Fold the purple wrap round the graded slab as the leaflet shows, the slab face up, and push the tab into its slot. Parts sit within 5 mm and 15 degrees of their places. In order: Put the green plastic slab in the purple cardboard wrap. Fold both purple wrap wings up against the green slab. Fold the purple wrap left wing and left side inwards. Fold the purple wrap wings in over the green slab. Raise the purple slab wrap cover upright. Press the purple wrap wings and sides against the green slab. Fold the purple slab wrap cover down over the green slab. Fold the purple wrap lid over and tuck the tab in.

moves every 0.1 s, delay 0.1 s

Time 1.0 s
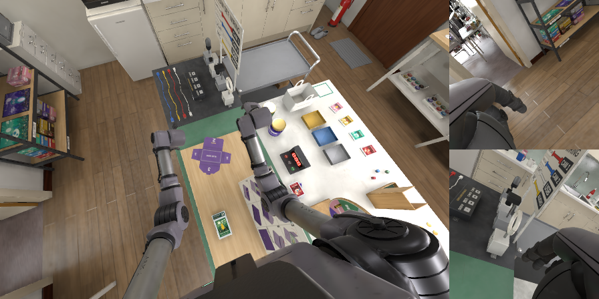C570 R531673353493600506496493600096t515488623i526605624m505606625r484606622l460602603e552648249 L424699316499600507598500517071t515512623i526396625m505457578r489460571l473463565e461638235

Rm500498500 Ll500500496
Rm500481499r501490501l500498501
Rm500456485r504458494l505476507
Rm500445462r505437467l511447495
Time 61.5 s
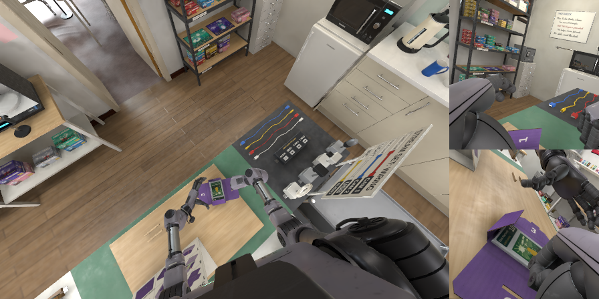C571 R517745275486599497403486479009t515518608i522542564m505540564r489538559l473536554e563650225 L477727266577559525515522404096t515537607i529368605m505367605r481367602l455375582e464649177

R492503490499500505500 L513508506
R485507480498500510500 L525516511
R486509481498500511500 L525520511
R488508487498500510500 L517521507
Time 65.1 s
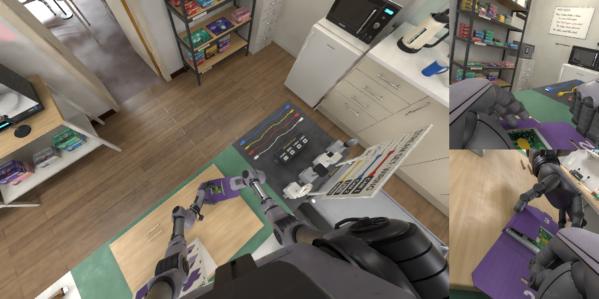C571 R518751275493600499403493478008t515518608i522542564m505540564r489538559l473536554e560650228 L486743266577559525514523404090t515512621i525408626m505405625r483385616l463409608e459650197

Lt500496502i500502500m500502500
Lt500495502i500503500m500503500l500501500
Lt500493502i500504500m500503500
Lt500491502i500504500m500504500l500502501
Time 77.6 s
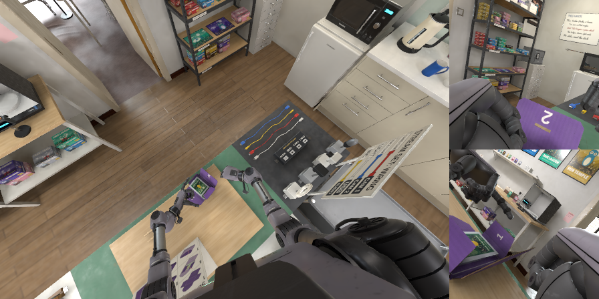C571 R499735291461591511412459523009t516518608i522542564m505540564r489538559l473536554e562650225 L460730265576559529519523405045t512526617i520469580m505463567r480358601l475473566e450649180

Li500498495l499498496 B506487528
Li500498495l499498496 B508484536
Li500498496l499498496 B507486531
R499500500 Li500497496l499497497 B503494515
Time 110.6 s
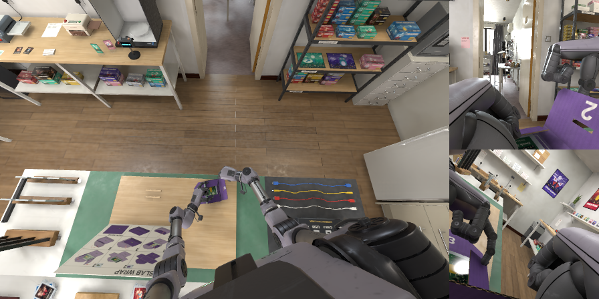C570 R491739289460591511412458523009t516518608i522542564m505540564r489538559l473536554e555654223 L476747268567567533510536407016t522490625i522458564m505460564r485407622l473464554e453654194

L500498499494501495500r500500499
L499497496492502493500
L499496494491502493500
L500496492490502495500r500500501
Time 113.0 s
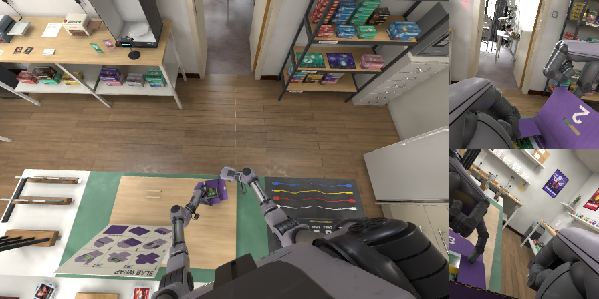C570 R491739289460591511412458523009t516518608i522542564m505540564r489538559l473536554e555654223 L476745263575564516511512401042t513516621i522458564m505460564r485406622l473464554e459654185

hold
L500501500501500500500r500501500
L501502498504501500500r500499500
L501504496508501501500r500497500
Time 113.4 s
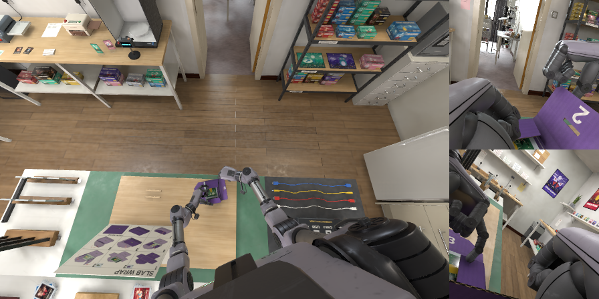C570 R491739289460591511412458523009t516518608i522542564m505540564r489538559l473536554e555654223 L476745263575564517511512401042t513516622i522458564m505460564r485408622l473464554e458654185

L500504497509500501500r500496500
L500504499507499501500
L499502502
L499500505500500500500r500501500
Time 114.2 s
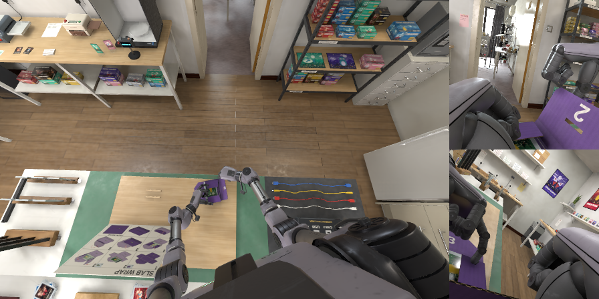C570 R491739289460591511412458523009t516518608i522542564m505540564r489538559l473536554e555654223 L476746264574563524511523403043t515517621i522458564m505460564r485407622l473464554e454654191

Lt499489503r500502501
L500500501r500499501
Lr500496501
Lt500493502r499494500
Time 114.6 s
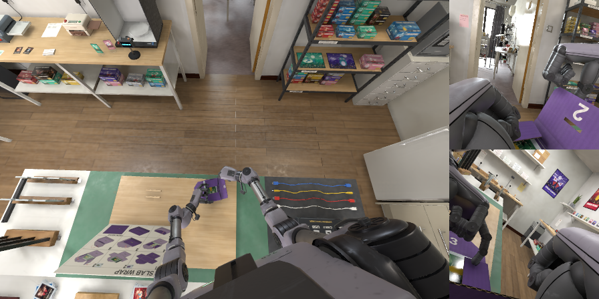C570 R491739289460591511412458523009t516518608i522542564m505540564r489538559l473536554e555654223 L476746265574563524511523403035t515509623i522458564m505460564r485409622l473464554e454654192

Lt500494502r499494499
L500500501r500496498
L501500502499498500500t500498500r500500497
L502500502500498500500t499503498r500504498
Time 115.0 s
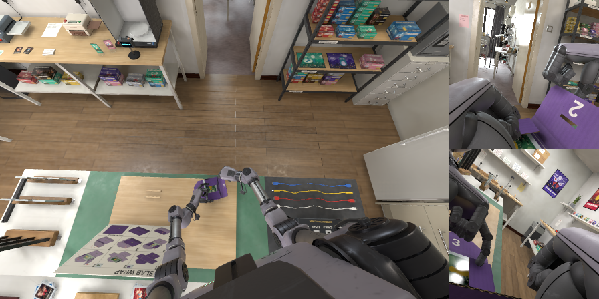C570 R491739289460591511412458523009t516518608i522542564m505540564r489538559l473536554e555654223 L476746265574563524511523403029t515503625i522458564m505460564r485402622l473464554e454654192

L502502500502499502500t499507497r500505500
L500502500503499502500t498511497r501506502
L500501501503499501500t498511497r501506504
L500500502502500501500r501507504
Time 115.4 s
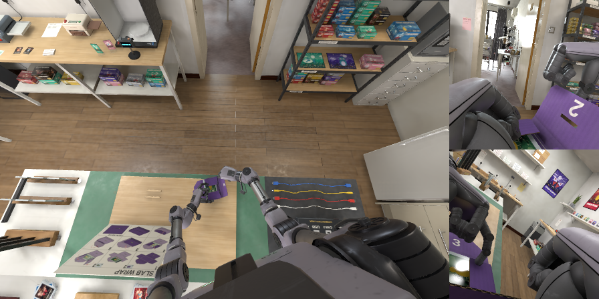C570 R491739289460591511412458523009t516518608i522542564m505540564r489538559l473536554e555654223 L476747266573564526513525404036t515510623i522458564m505460564r485407621l473464554e454654192

L500500502501500501500r500504503
L500500502501500501500t500498500r500499501
Lt500492503r499493498
Lt501489504r499492496
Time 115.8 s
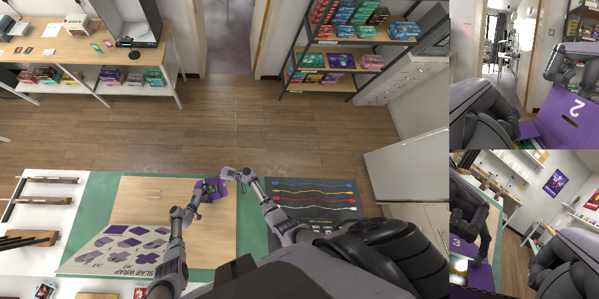C570 R491739289460591511412458523009t516518608i522542564m505540564r489538559l473536554e555654223 L476747267571564528513528405043t514517621i522458564m505460564r486412625l473464554e454654192

Lt501489503r499492496
Lt501490502r500498498
Lt500495501r500502500
Lt500503499r500504501
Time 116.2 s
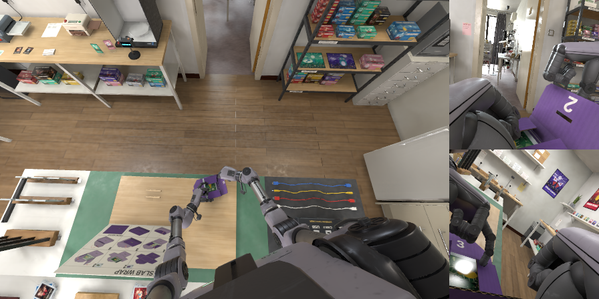C570 R491739289460591511412458523009t516518608i522542564m505540564r489538559l473536554e555654223 L476747267571564528512528405031t515505624i522458564m505460564r485402620l473464554e454654193

Lt499511497
Lt498514496r500503501
Lt499509497r500503501
Lt499504499
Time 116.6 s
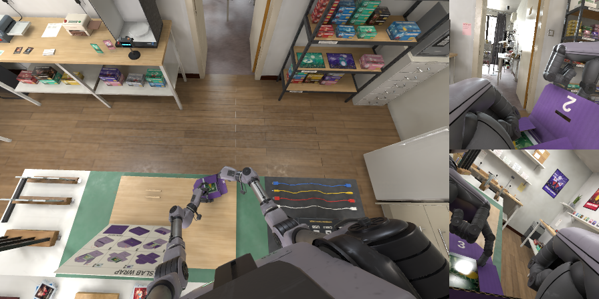C570 R491739289460591511412458523009t516518608i522542564m505540564r489538559l473536554e555654223 L476747267571564528512528405039t514513622i522458564m505460564r485406621l473464554e454654193

Lr500501501
Lr500499500
Lt500499500r500498500
L501496503494500499500r500498499
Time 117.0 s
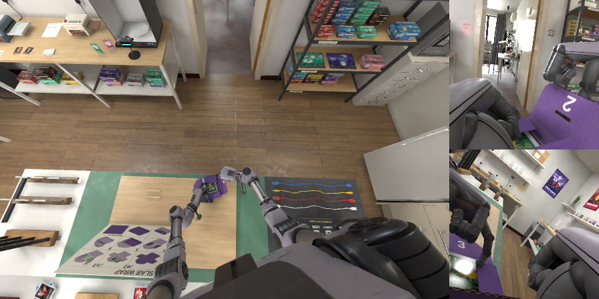C570 R491739289460591511412458523009t516518608i522542564m505540564r489538559l473536554e555654223 L476747267571564528512528405043t513517621i522458564m505460564r485408622l473464554e454654193

L501489509488501498500
L501483515486500499500
L500481521487499499500r500501500
L500483524491499499500
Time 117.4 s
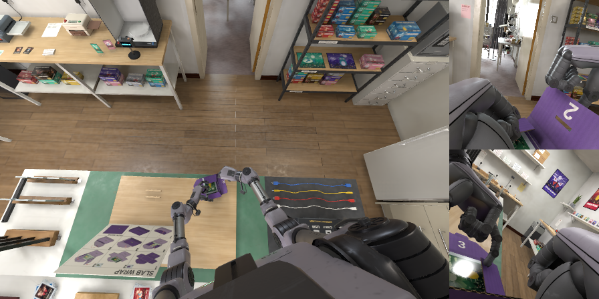C570 R491739289460591511412458523009t516518608i522542564m505540564r489538559l473536554e555654223 L476743270573566518512514402042t513516621i522458564m505460564r485406621l473464554e460654188

L500486526494500500500
L500493525496500500500
L500501524
L500512519501500500500
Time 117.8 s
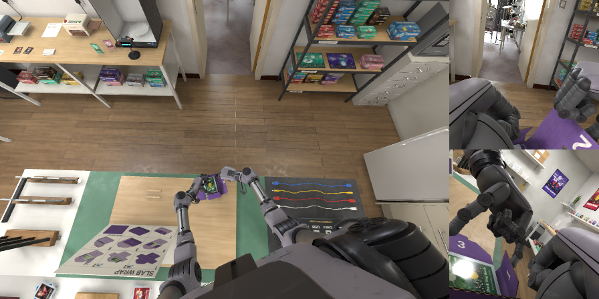C570 R491739289460591511412458523009t516518608i522542564m505540564r489538559l473536554e555654223 L477737280573567512513503401042t513516621i522458564m505460564r485407622l473464554e465654193

L500519513502500500500
L499520505502500501500
L499517500502500501500
L501512494
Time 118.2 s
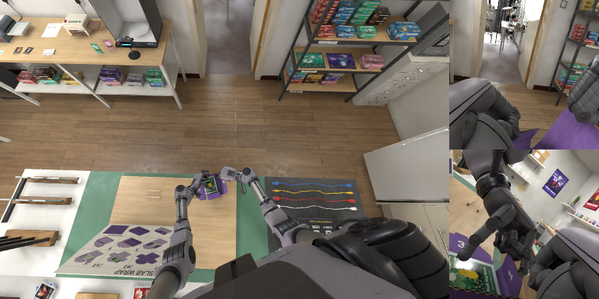C570 R491739289460591511412458523009t516518608i522542564m505540564r489538559l473536554e555654223 L476743287573567513513506401042t513516621i522458564m505460564r485407622l473464554e459653206

L503505490501500500500m500499501
L504502485
L504501484501500500500
L504501484
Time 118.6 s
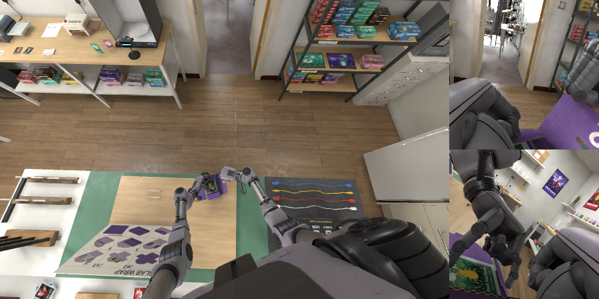C570 R491739289460591511412458523009t516518608i522542564m505540564r489538559l473536554e555654223 L478747283573567514513507401042t513516621i522458564m505459564r485407622l473464554e457653206

L504501485501500500500m500501499
L504500486
L504500488
L503500491r500500501
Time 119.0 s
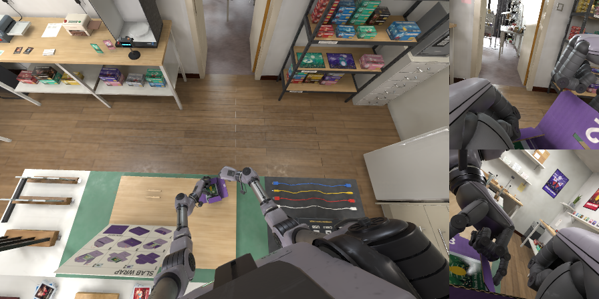C570 R491739289460591511412458523009t516518608i522542564m505540564r489538559l473536554e555654223 L479747276573567515513509401042t513516621i522458564m505460564r485406622l473464554e460654198

L501500495
L500500497
Lr500502500
Lr500503499
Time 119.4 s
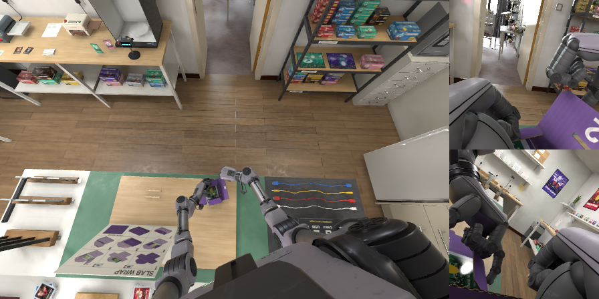C570 R491739289460591511412458523009t516518608i522542564m505540564r489538559l473536554e555654223 L480747273573567515513509401042t513516621i522458564m505460563r485405622l473464554e461654195

Lr500504498
hold
Lr500500499
Lt502483503r500497501
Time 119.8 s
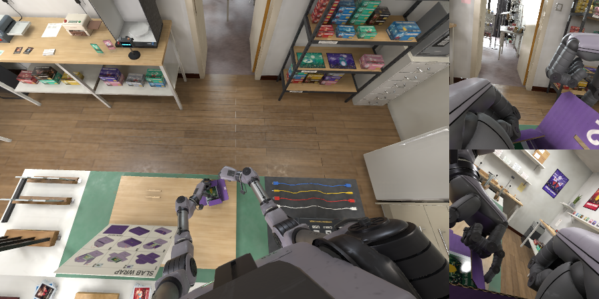C570 R491739289460591511412458523009t516518608i522542564m505540564r489538559l473536554e555654223 L480747273573567515513509401042t513516621i522458564m505460563r485409620l473464554e461654195

Lr500497502
hold
Lt500499501r500501500
Lt500500501
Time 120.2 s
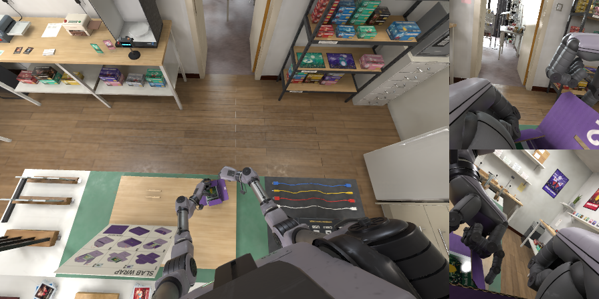C570 R491739289460591511412458523009t516518608i522542564m505540564r489538559l473536554e555654223 L480747273573567515513509401026t515500624i522458564m505460563r485406622l473464554e461654195

Lt500499500
hold
hold
Lt500499500
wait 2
L503500498
L505500495
L505501493
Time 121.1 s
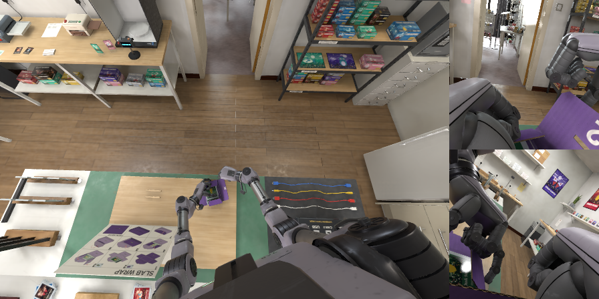C570 R491739289460591511412458523009t516518608i522542564m505540564r489538559l473536554e555654223 L480747273573567515513509401024t515498625i522458564m505460563r485407622l473464554e461654195

L503500494499501500500
L498493500496501500500
L493485505493501499500r500500501
L491482502494500498500
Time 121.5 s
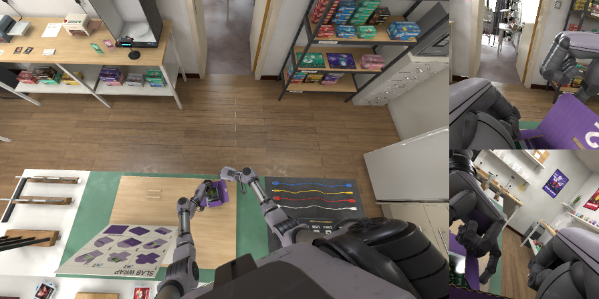C570 R491739289460591511412458523009t516518608i522542564m505540564r489538559l473536554e555654223 L481746271573567513512506401024t515498625i522458564m505460563r485407621l473464554e463654192

L493482495497499498500
L497489484499498498500
L500497478500497497500r500500499
L500504478501498497500
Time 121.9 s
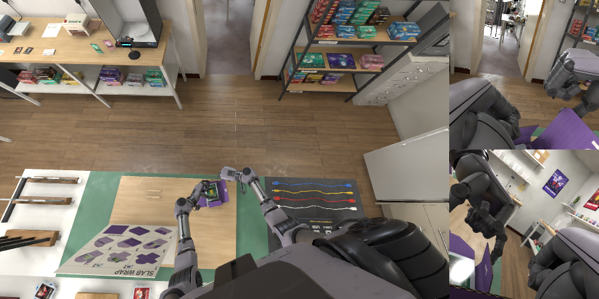C570 R491739289460591511412458523009t516518608i522542564m505540564r489538559l473536554e555654223 L478739269575566510513500401024t515498625i522458564m505460563r485406622l473464554e466654185

L499509482501498498500
L499511488504499498500
L499510495508500499500
L497508500510500499500r500501501
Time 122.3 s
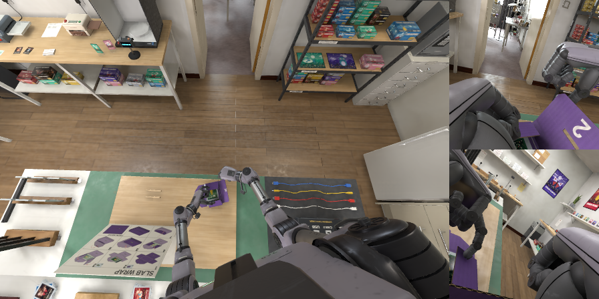C570 R491739289460591511412458523009t516518608i522542564m505540564r489538559l473536554e555654223 L478742261577563514516502401024t515498625i522458564m505460563r485406621l473464554e464654180

L498507501510500499500r500502501
L498506502509500500500
L499505503509500501500
L499504502507500501500
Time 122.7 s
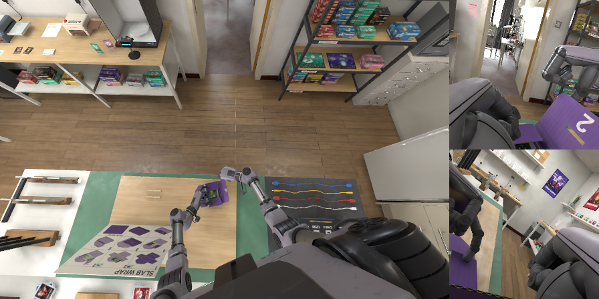C570 R491739289460591511412458523009t516518608i522542564m505540564r489538559l473536554e555654223 L478745262577559523516517403024t515498625i522458564m505460563r485408622l473464554e456654186

L499503501504500501500t500502500r500499499
Lr500498499
Lt500500499r500496498
hold
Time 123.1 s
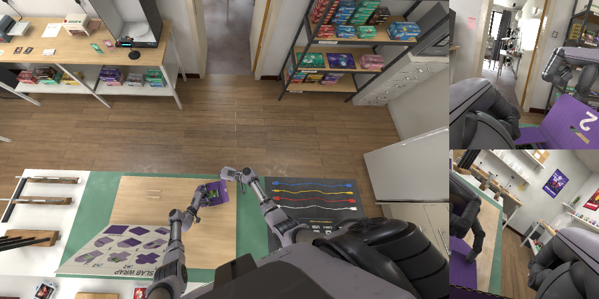C570 R491739289460591511412458523009t516518608i522542564m505540564r489538559l473536554e555654223 L477746263576559527516524404025t516499625i522458564m505460563r485407622l473464554e453654190

Lt500499500
Lr500500501
Lr500503503
Lr501505504
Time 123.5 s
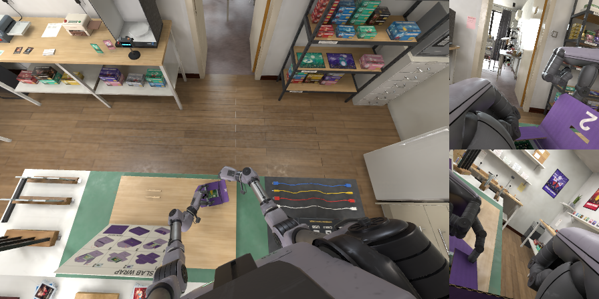C570 R491739289460591511412458523009t516518608i522542564m505540564r489538559l473536554e555654223 L477746263576559527516524404024t516498624i522458564m505460563r485404620l473464554e453654190

Lt500499500r501507503
Lt500498500r501507501
Lt500497500r500504498
Lt500502500r500496497
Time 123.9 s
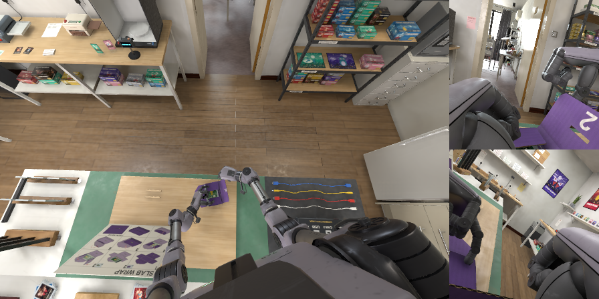C570 R491739289460591511412458523009t516518608i522542564m505540564r489538559l473536554e555654223 L477746263576559527516524404023t516498625i522458564m505460563r485410624l473464554e453654190

Lr499492496
Lt500502499r499492496
Lr499492496
Lt500498500r500495499
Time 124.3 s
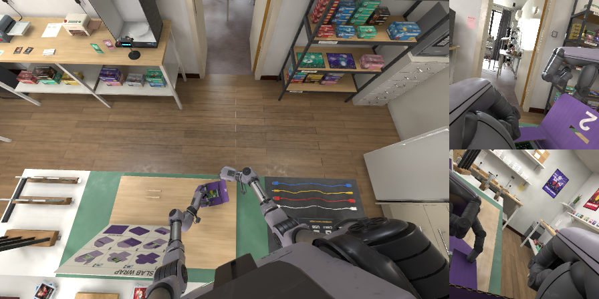C570 R491739289460591511412458523009t516518608i522542564m505540564r489538559l473536554e555654223 L477746262576559527516524404024t516498625i522458564m505460563r485405620l473464554e453654190

Lt499501500r500500503
Lr501507505
hold
Lr501510504
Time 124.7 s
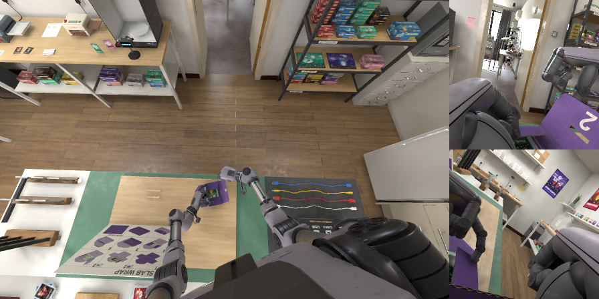C570 R491739289460591511412458523009t516518608i522542564m505540564r489538559l473536554e555654223 L477746263576559527516524404024t516498624i522458564m505460563r485402621l473464554e453654190

Lr501511502
Lt500499500r501509500
Lt500497500r500502498
Lr499492496
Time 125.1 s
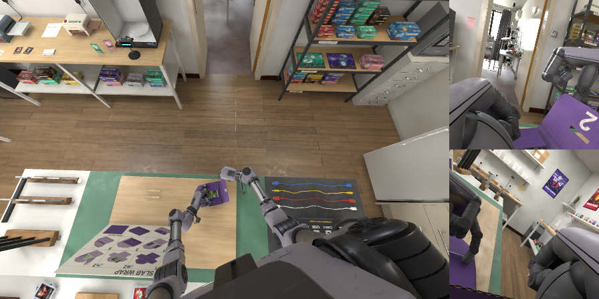C570 R491739289460591511412458523009t516518608i522542564m505540564r489538559l473536554e555654223 L477746263576559527516524404024t516498624i522458564m505460563r486414624l473464554e453654190

Lt500502500r499492496
Lr499491496
Lt500501500r499489497
Lr499490500
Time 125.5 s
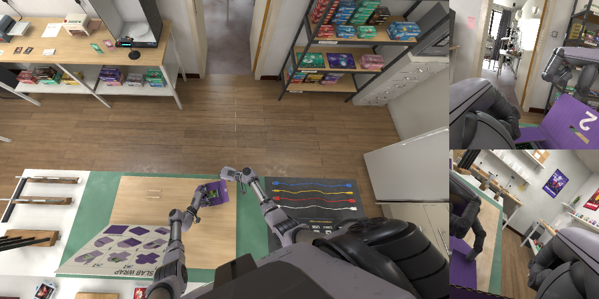C570 R491739289460591511412458523009t516518608i522542564m505540564r489538559l473536554e555654223 L477746262576559527516524404024t516498624i522458564m505460563r485406619l473464554e453654190

R500500497 Lr500500503
R499501492500499501500 Lr501507505
R498501489500498501500 Lt499502500r501509504
R497501492 Lt499501500r501512503
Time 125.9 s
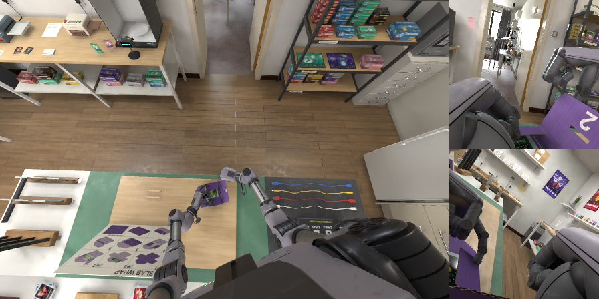C570 R491739287459591511412458523009t516518608i522542564m505540564r489538559l473536554e555654222 L477746262576559527516524404023t516497624i522458564m505460563r485401621l473464554e453654190

R494499495500500501500 Lt499502500r501515501
R489496497501500504500 Lt500497500r501511499
R486495496502500506500 Lt500501500r500502498
R485496497502500506500 Lt500501500r499492496
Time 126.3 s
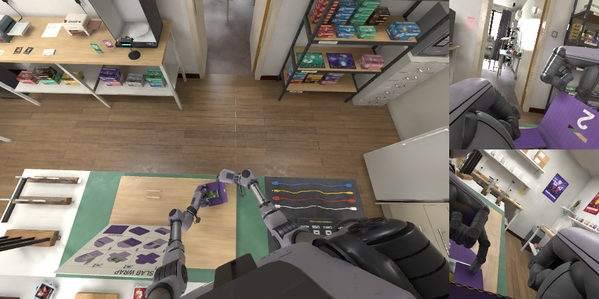C570 R488739284456589511413455522009t515518608i522542564m505540564r489538559l473536554e554654221 L477746263576559527516524404024t516498624i522458564m505460563r486416623l473464554e453654190

R485498497501500506500 Lt500501500r499490497
R484500496501500506500 Lt500498500r499487497
R484502496501500505500 Lr499484498
R486504497501500504500 Lt500501500r499490500
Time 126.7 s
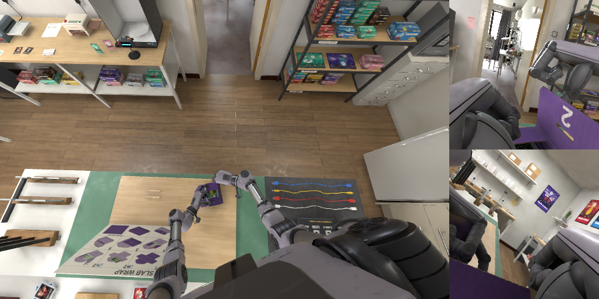C570 R481738283449585513418447520009t515518608i522542564m505540564r489538559l473536554e552654222 L477746263576559527516524404024t516498624i522458564m505460563r485406620l473464554e453654190

R488506498501500504500 Lr500499502
R489507498501499503500 Lt499501500r501509504
R492506498500499502500 Lr501512503
R495502498 Lt500499500r501513502
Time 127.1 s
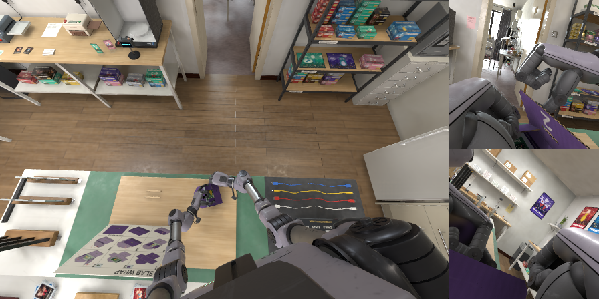C570 R475740282444582514421442519009t515518608i522542564m505540564r489538559l473536554e549654228 L477746263576559527516524404024t516498625i522458564m505460563r484399621l473464554e453654190

R499501499 Lt500498500r501511500
Lt500498500r501508499
Lt500502500r500503498
Lr500496498
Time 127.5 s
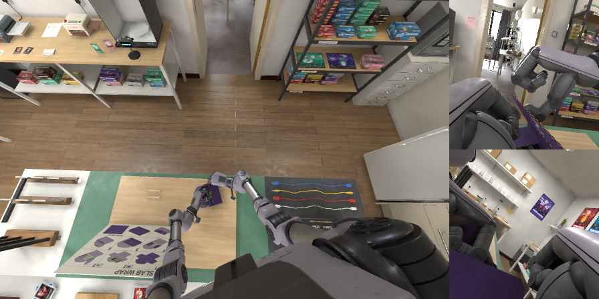C570 R474740282443581514421442519009t515518608i522542564m505540564r489538559l473536554e548654229 L477746263576559527516524404023t516497625i522458564m505460563r486413622l473464554e453654190

Lt500502500r499488498
Lr499485499
Lt500499500r500495501
L499500499500499500500t500498500r500502502
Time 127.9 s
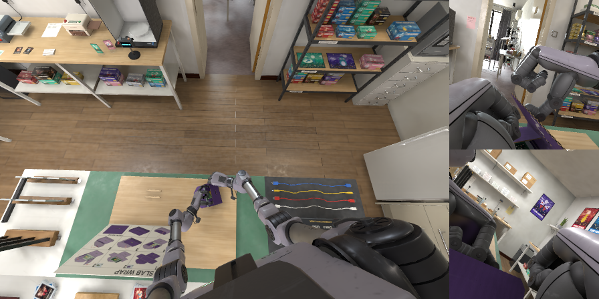C570 R474740282443581514421442519009t515518608i522542564m505540564r489538559l473536554e548654229 L477746262576559527516524404024t516498625i522458564m505460563r485403620l473464554e453654190

L498500499499495499500t500497500r501506501
L498501499497493499500t499502500
R499502500500501501500 L499502500495495498500t499503499r500502500
R497503500 L499503500495498498500r500502501
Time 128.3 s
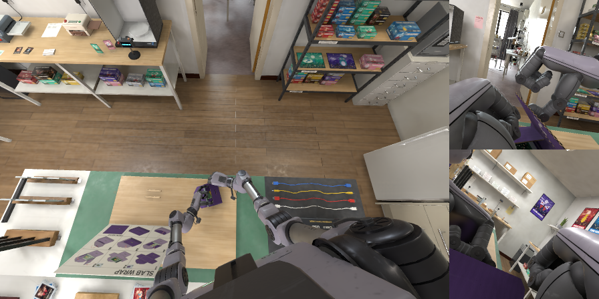C570 R474740282443581514421442519009t515518608i522542564m505540564r489538559l473536554e548654229 L477746262575559530522522405022t516496625i522458564m505460563r485406621l473464554e454654188

R496503500 Lt500500499r500503501
R495502499 Lt500497500r500504501
R495502498 Lt500500501
R495502498
